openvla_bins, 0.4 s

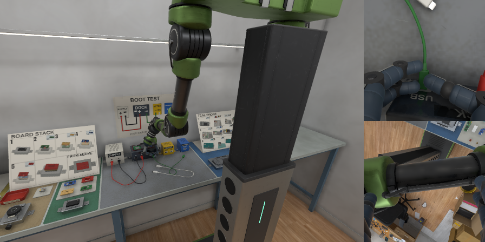R 551 -358 880, -29 96 2, 60 17 78, 126, tips 0 -75 146, 12 74 147, -12 74 147. L -201 243 1170, 12 95 28, -93 20 -30, 2, tips 0 8 129, 12 -10 144, -12 -12 132. Base. Camera 1525, 2 -94 -35

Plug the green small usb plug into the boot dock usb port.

128 128 128 128 128 128 255 128 128 128 128 128 128 128 128 128 130 130 123 128 128 128 0 128 128 128 128 128 128 128 128 128 128 128 128
